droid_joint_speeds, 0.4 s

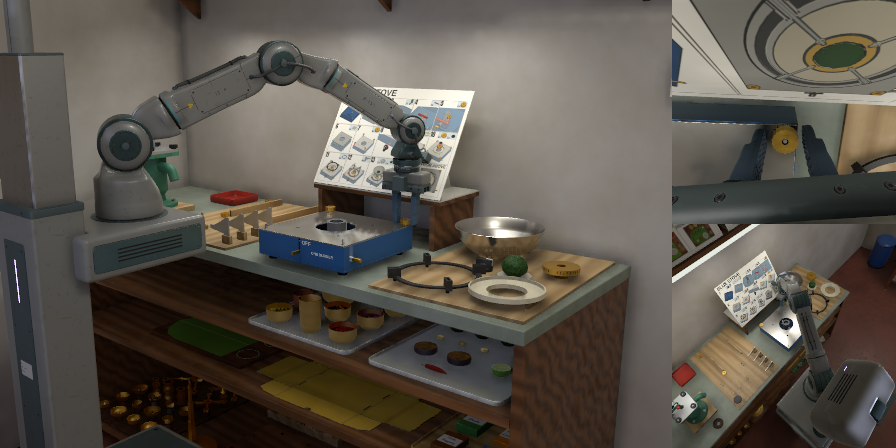R joints 32 59 -1 64 1 57 -41, 618 -349 89, 0 1 -100, 14 -99 -1, 36. Torso joints 517. Base. Camera -855 -1404 508, 73 64 -23, 66 -75 0

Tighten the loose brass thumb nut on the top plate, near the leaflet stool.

[0.05, 0.00, 0.11, -0.01, -0.12, 0.01, -0.50, 1.00, 0.000, 0.000, 0.000, 0.000]
